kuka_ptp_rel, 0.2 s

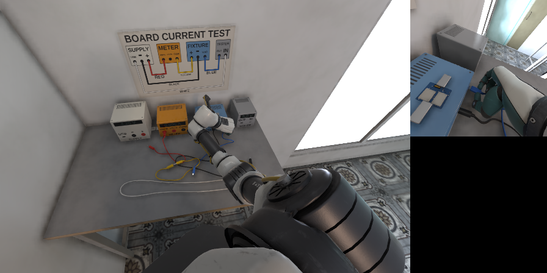R joints 23 20 65 -23 -89 121, 465 -525 31, 28 -18 -94, -54 -84 0, 2, tips 18 34 106, 18 57 108, 7 45 63, -10 44 56, -22 42 51. Torso joints 435. Base. Head -40 49. Camera 51 -54 685, 50 -42 -75, -64 -77 0

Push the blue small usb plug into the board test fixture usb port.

PTP_REL {A1 -0.59, A2 -0.03, A3 0.85, A4 0.06, A5 -0.34, A6 0.06}
GRIP(0.3)
